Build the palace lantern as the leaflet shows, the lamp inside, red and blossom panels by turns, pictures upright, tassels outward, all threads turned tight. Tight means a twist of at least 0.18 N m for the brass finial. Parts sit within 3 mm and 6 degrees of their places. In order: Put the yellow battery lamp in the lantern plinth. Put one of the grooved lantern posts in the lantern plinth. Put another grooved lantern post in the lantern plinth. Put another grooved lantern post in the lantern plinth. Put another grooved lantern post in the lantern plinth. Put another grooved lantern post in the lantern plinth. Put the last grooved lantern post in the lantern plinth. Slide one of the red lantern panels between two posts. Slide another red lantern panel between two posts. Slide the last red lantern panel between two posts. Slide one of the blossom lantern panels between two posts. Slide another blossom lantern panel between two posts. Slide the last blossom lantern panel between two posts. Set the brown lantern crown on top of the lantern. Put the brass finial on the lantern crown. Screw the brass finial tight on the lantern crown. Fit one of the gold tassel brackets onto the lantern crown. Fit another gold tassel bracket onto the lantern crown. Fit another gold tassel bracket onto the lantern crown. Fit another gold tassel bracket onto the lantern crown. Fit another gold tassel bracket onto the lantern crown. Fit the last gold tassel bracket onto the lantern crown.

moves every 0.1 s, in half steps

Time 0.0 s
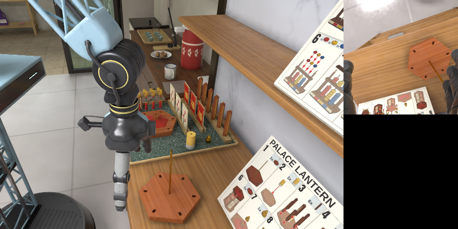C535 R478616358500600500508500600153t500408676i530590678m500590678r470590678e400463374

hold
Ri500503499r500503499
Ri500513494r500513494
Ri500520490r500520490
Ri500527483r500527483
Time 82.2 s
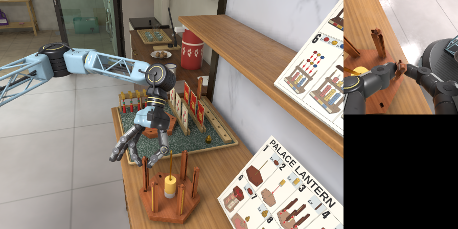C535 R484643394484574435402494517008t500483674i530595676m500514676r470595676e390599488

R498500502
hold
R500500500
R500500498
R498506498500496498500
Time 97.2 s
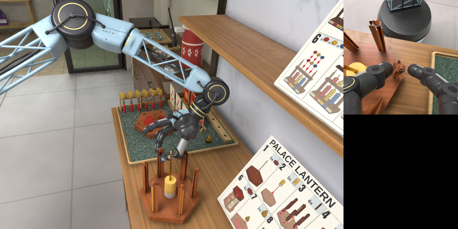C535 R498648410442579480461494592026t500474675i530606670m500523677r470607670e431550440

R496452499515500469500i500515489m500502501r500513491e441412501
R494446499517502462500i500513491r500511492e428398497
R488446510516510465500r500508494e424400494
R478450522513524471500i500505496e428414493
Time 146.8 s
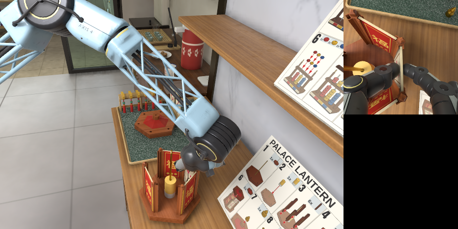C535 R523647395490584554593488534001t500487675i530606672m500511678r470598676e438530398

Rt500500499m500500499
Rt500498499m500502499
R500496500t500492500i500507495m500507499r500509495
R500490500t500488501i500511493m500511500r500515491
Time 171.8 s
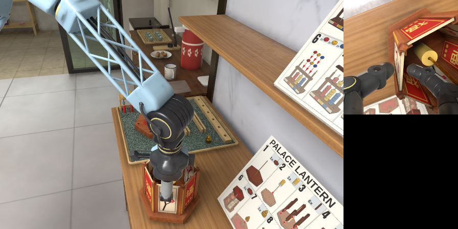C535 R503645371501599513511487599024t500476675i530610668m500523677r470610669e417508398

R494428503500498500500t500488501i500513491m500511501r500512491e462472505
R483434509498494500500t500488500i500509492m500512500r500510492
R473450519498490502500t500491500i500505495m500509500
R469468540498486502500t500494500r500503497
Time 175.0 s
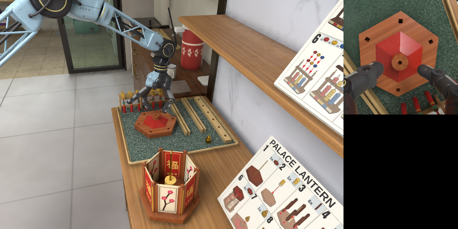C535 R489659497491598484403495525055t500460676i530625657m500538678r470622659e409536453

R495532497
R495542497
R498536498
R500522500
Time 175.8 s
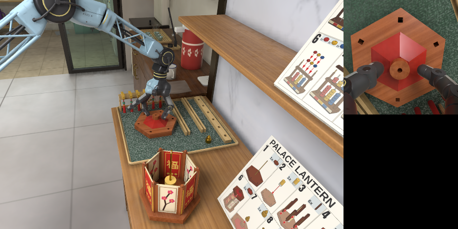C535 R489667496491598484403495525055t500460676i530625657m500538678r470622659e411540454

R500506500t500505500m500495500
R500506500t500508500m500492500
Rt500511500m500490500r500503497
Rt500512500m500489500
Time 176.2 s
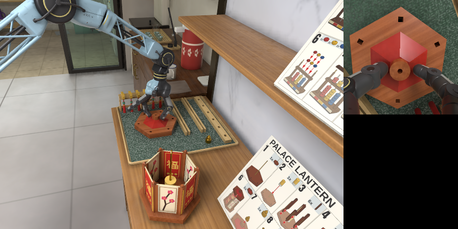C535 R489668496491598484403495525041t500467676i530625657m500531678r470621660e411540455

Rt500502499m500496499
Rt500511497i500497502m500483495r500501499
Rt500520493i500494505m500471488r500498502
Rt500527489i500493506m500463482r500495504
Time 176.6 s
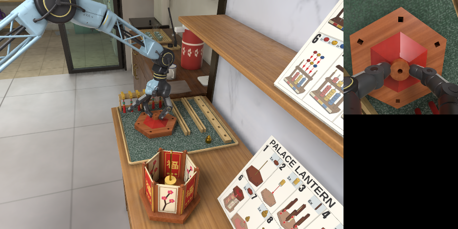C535 R489668496491598484403495525026t500473675i530621660m500522676r470618663e411540455

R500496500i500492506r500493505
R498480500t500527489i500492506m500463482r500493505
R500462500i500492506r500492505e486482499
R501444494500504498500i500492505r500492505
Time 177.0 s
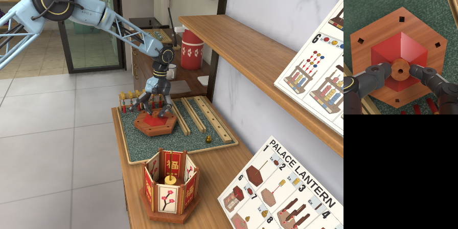C535 R489664496491598484403495525025t500474675i530611668m500522677r470609669e410539454

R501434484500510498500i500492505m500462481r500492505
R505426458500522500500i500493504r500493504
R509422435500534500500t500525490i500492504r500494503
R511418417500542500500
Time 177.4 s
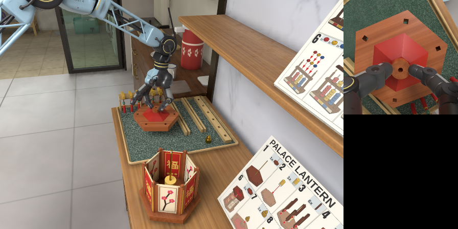C535 R490649487489598486409496542004t500482672i530601673m500509672r470600674e407529449

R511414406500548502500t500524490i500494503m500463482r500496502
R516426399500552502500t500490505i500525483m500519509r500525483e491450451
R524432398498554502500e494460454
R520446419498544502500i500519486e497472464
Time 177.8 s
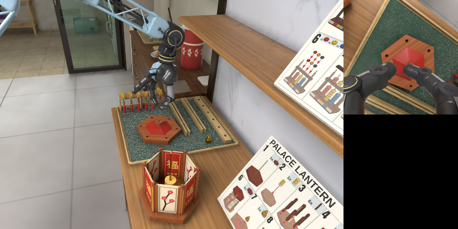C535 R493633467485598492431495572016t500479675i530621660m500518677r470621660e405518438

R512470455498524500500i500506494
Ri500502498m500502501
hold
R498502502500498500500t500497500m500503500
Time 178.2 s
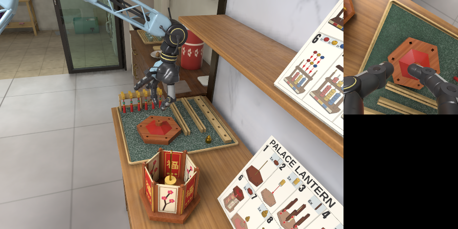C535 R494631463484598492436495576023t500476676i530625657m500522678r470623658e405516436

R496510513502496500500t500494500m500506500
R492526534502490498500t500491500m500509500
R490544557502484498500t500489500m500511500
R488556567502480498500t500488500m500511500
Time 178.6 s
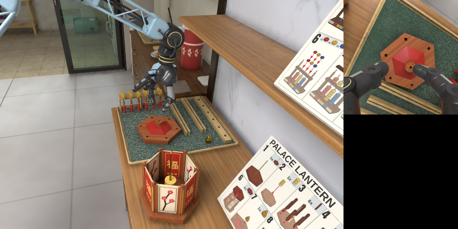C535 R493638471486599492429495571043t500466676i530625657m500532678r470623658e405518438

R494562568502478498500m500508500
R499564561502478500500
R507564548498484502500
R508562531496490503500e523554534
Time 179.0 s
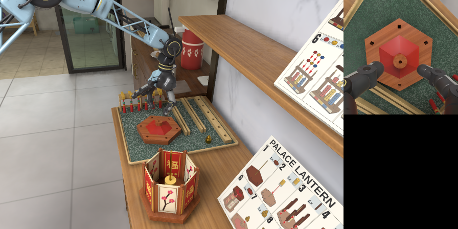C535 R493651483486598489421495561055t500460676i530625657m500538678r470623658e409528445

R505554515498494502500e515540526
R501540506
R502520500
R500506500
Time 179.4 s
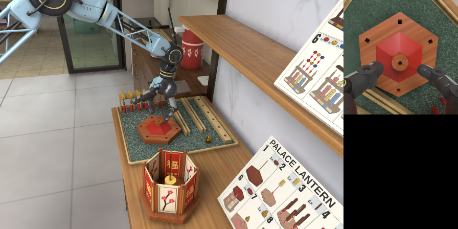C535 R494658484485598489420495559056t500460676i530625657m500538678r470623658e412534449

hold
hold
R498516500500498498500
R496534501
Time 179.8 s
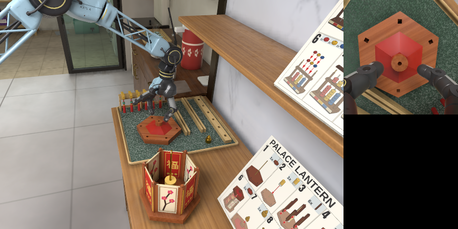C535 R493660484486598489419495558056t500460676i530625657m500538678r470623658e412534449

R496544501
R498538500500498500500
R498524498
hold
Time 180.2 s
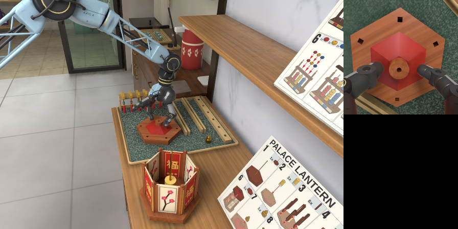C535 R493667484486598488418495558056t500460676i530625657m500538678r470623658e413538451

hold
hold
R500504502t500502500m500498500
R500506502t500505500m500495500
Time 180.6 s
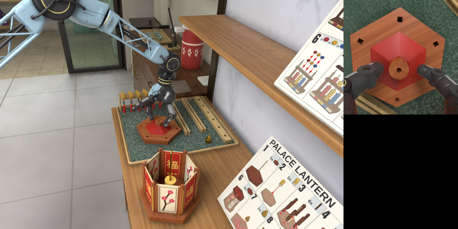C535 R493668485486598488418495558054t500460676i530625657m500537678r470623658e413538451

R500506500t500509500m500491500
Rt500511500m500489500
Rt500512500m500489500
Rt500504499i500499501m500495499r500501499
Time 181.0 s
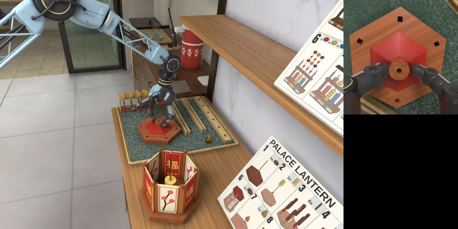C535 R493668484486598488418495558032t500471676i530625657m500525678r470623658e414538451

Rt500511496i500495505m500484494r500498501
Rt500520492i500493506m500471487r500495504
Rt500522491i500493506m500470486r500492506
R500494500t500523491i500492506m500470486r500494505
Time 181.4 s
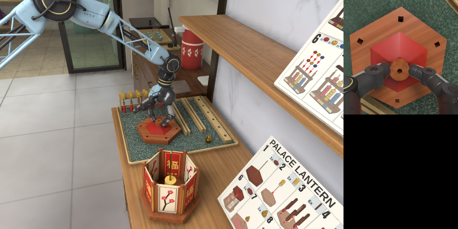C535 R493668484486598488418495558026t500473675i530618663m500521676r470612667e414538451

R500478500t500525490i500492506m500466483r500496503
R500460498500502500500i500492506m500465483r500498501
R501444492500504500500t500527489i500492505m500463482
R501434482500510500500i500493504r500498501
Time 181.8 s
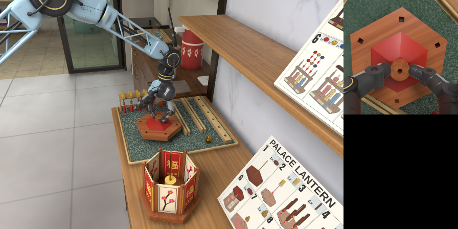C535 R493661483486598489420495559025t500473675i530607670m500522676r470609670e412535449

R501426459500520500500r500495503e479454475
R501418437500532500500i500494503r500494503
R505414418500540500500t500526490i500494503m500463482r500495503
R509412407500546500500t500525490i500494503r500495502
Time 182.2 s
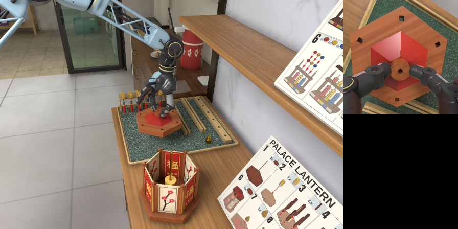C535 R493644470484599493436495577025t500474675i530600674m500522677r470603673e408524442

R514414400500550502500i500495502m500464482r500495502
R520416399498550502500e489458453
R528418399498548502500t500524490i500497501m500465483r500495502e494468458
R535420400498548500500
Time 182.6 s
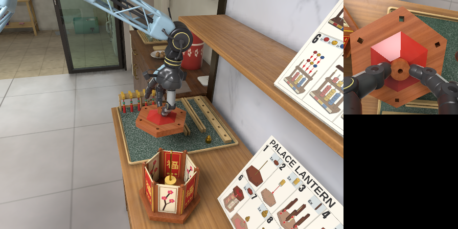C535 R498628449482598499467495594025t500474675i530595676m500522677r470596675e406514431

R539420399500546500500
R541422401500544500500
R538426410498542500500
R535434422498538500500
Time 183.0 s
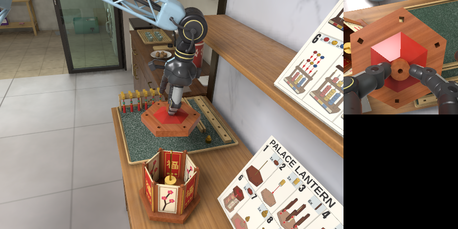C535 R506612429483598505499495600025t500474675i530595676m500522677r470595676e407509421

R525448438500530500500e509496480
R518464456500520500500
R508482478500510500500
R503492493
